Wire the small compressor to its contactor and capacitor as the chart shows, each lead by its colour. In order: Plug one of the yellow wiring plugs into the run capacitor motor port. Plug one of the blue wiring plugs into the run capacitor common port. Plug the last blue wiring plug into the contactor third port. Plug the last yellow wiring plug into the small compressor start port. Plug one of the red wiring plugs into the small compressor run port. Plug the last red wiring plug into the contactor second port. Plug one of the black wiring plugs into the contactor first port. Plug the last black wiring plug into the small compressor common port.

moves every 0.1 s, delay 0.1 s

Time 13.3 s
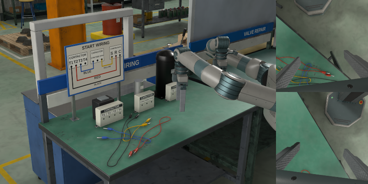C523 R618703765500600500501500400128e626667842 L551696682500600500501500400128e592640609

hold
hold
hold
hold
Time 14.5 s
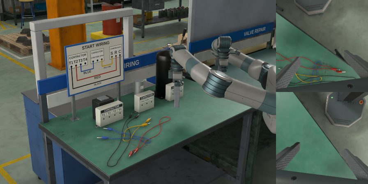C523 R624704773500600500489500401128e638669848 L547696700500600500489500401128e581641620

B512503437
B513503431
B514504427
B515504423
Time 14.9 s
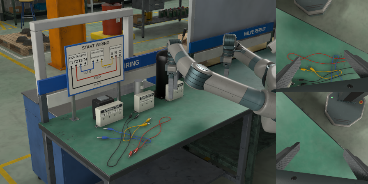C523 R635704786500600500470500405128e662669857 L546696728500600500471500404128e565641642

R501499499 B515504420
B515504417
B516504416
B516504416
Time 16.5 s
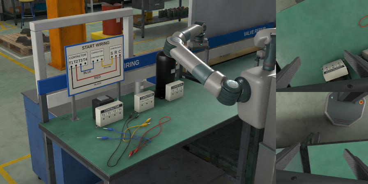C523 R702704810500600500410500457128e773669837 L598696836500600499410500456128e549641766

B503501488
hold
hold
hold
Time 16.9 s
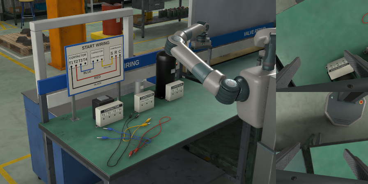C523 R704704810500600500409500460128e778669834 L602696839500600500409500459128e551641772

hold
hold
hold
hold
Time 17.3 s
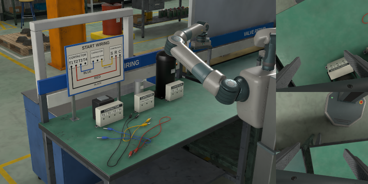C523 R704704810500600500409500460128e778669834 L602696839500600500409500459128e551641772

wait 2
L501499498500500499500
L503499498500499498500
L506500497501499496500
L510500496501498493500e496501497
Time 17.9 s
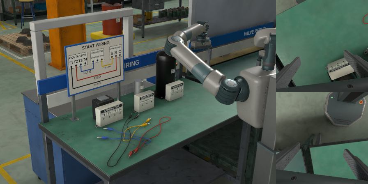C523 R704704810500600500409500459128e778669834 L603696839501600500409501459128e551641772

L514500496501498490500e494501495
L518499495501497488500e493501495
L522497494501496486500e491503494
L525495494501495483500e489503492
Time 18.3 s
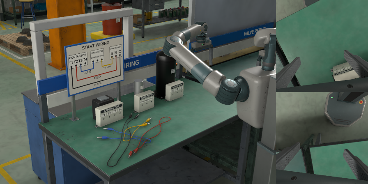C523 R704704810500600500409500460128e778669834 L608697838512599501411511456128e549641770

L528493493500494481500e488504491
L530490493500492478500e487504490
L533485492499491476500e485505488
L535480492499489474500e484505486
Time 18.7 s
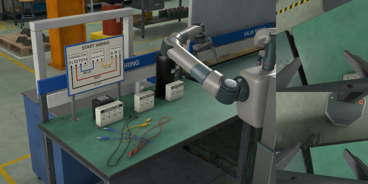C523 R704704810500600500409500459128e778669834 L619694835537593503421533448128e543642766

L535474493498487472500e483506485
L534469494497486471500e482506483
L531463496496484469500e481507482
L527457498494482467500e480508480
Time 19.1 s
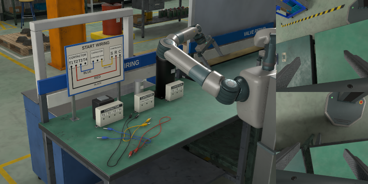C523 R704704810500600500409500460128e778669834 L630686834561579507441551437128e539643761

L522452501492480465500e479510479
L515447504491478464500e479509477
L507444508489477463500e479509476
L497443512488475463500e479510474
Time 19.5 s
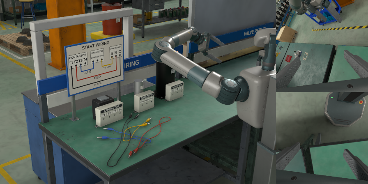C523 R704704810500600500409500460128e778669834 L637670835584550519482560422128e532644754

L487444517485474462500e480511474
L475447520483472462500e480512473
L463453523481471462500e480513472
L452461525480470462500e480513470
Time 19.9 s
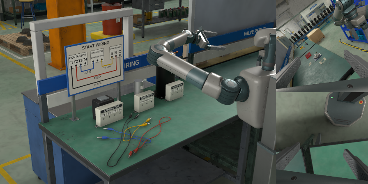C523 R704704810500600500409500460128e778669834 L632651841590517541531542415128e525647744

L442472525478469463500
L433484524476468463500
L425496522473467464500
L419509518472467463500
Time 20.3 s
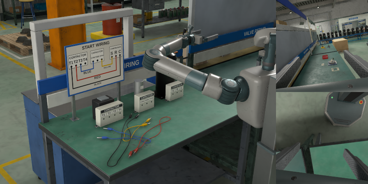C523 R704704810500600500409500459128e778669834 L613642850571496570570497429128e518650734

L415519512470466463500e487507466
L413531504469466463500e490505468
L413539495467466463500e492502468
L416547485467465463500e493499468
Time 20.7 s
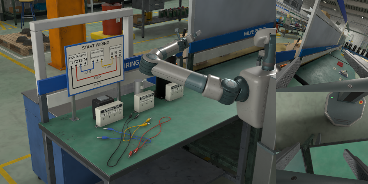C523 R704704810500600500409500460128e778669834 L584649855538503593577444470128e513653722

L421554474467465463500e495498469
L428560462467464464500e496498471
L434563452468464466500e496499470
L440565442469465468500e497501471
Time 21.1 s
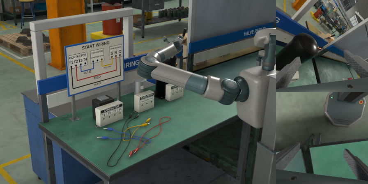C523 R704704810500600500409500460128e778669834 L557668846505531595546415526128e511653710

L443564435471465471500
L446562429472466473500
L448558425473466476500
L452554422474467478500
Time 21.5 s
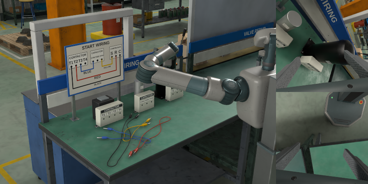C523 R704704810500600500409500459128e778669834 L537690825486563576498423563128e509655699

L457550420475469480500
L463545420476471482500
L471540421478474484500
L478534424479476485500
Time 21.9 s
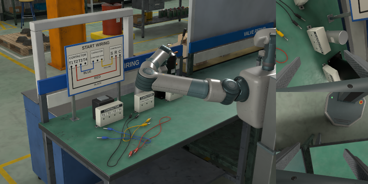C523 R704704810500600500409500460128e778669834 L522707798482586548457449574128e508661687

L485529428480479486500
L490524434482481487500
L494520439483483489500
L497515446485485490500
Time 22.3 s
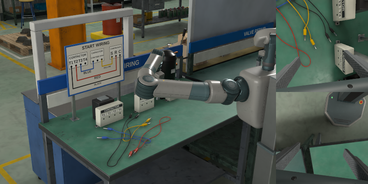C523 R704704809500600500409500460128e778669834 L517718774488596524432475569128e508667677

L500511452486488491500
L502508459488490492500
L502506465490492494500
L502504472492494496500
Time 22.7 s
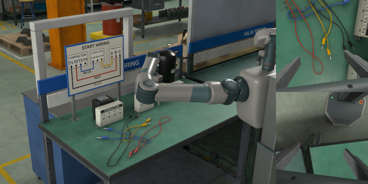C523 R704704809500600500409500460128e778669834 L516722757497600506420494560128e509672670

L502503479494496497500
L502501487496497498500
L502500493
hold
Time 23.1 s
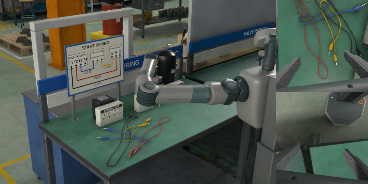C523 R704704809500600500409500460128e778669834 L516723751500600500418500557128e509673668

L501499499500500500500
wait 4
L502499499
L502498499
hold
hold
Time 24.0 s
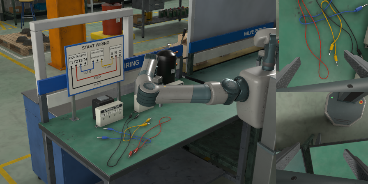C523 R704704809500600500409500459128e778669834 L517723751500600500418500557128e509673668

L501499499
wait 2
L496508505500503500460
L491518511500508500460
L485533519500518500460
L482544522500526500460
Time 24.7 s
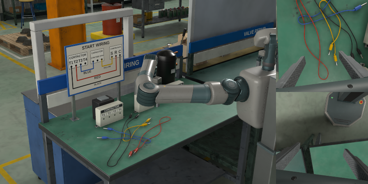C523 R704704809500600500409500460128e778669834 L515726752500600500420500559088e509673669

L483549521501529500460
L487549515501526500460
L493540509501519500471
L497529504501511501500
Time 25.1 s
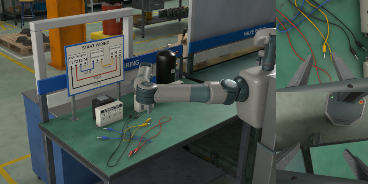C523 R704704810500600500409500460128e778669834 L510741760501600499441501581048e508675675

L499516501
hold
hold
hold
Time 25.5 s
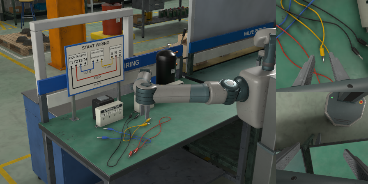C523 R704704809500600500409500459128e778669834 L509749761500600500449500586042e508676676

L501499500500500500500
hold
hold
hold
L500509498500500500479
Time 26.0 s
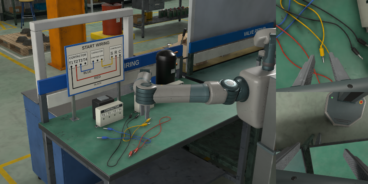C523 R704704810500600500409500460128e778669834 L509750761500600500449500586042e508676676

L500519498500499500500
L499528497
L499530498
L500527498
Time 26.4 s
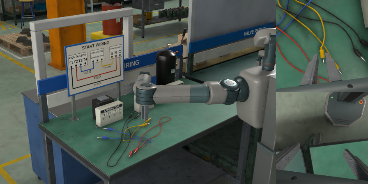C523 R704704809500600500409500460128e778669834 L508755760500600500449500586021e507677676

L501521499
L501512499
L501505499
hold
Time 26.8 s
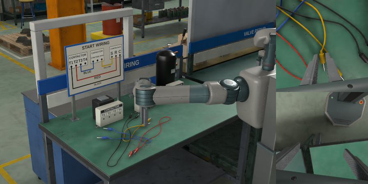C523 R704704810500600500409500460128e778669834 L508763760500600500448500586021e507679677

hold
L501499500500500500479
hold
hold
